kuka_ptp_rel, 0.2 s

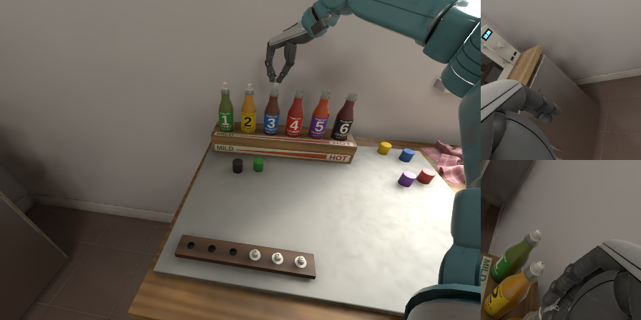R joints -32 118 54 65 119 -60 -19, 624 -478 260, 10 3 -99, 96 27 10, 3, tips 15 36 124, 24 54 125, 6 55 126. L joints 126 84 -58 118 96 -105 34, 403 398 322, 0 0 -100, -100 0 0, 96, tips 15 12 123, 21 -106 124, 4 -106 125. Torso joints 184. Base. Head -36 39. Camera 194 -50 447, 63 -45 -63, -58 -81 0

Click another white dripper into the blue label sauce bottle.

R: PTP_REL {A1 -0.40, A2 0.19, A3 -0.05, A4 -0.56, A5 0.05, A6 0.44, A7 0.08}
R: GRIP(0.0)
L: PTP_REL {A1 -0.05, A2 0.06, A3 -0.04, A4 -0.06, A5 -0.03, A6 0.08, A7 -0.10}
